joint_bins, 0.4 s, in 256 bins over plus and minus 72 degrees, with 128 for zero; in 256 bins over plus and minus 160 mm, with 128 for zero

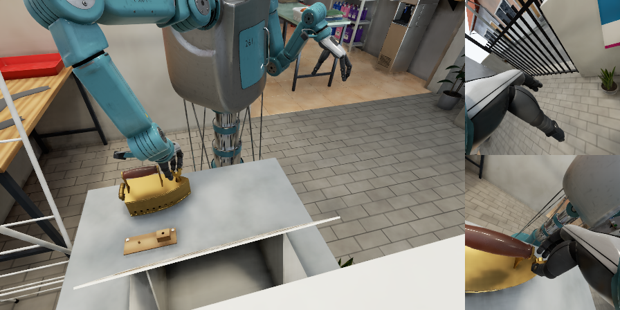R joints 22 107 -88 114 -44 43 34, 70 -440 103, -1 0 -100, -33 94 0, 24, tips 15 27 124, 21 66 125, 4 67 125. L joints 13 9 -16 143 0 -115 19, 368 180 241, 0 0 -100, -100 0 0, 96, tips 15 12 123, 21 -106 124, 4 -106 125. Torso joints 422. Base. Camera 490 -814 618, -37 66 -65, 87 49 -1

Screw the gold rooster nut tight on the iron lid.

129 144 134 140 131 135 130 63 128 128 128 128 128 128 128 128 128 128 128 128 128 128 128 128 255 128 128 128 128 128 128 128 128 128 128 128 128 128
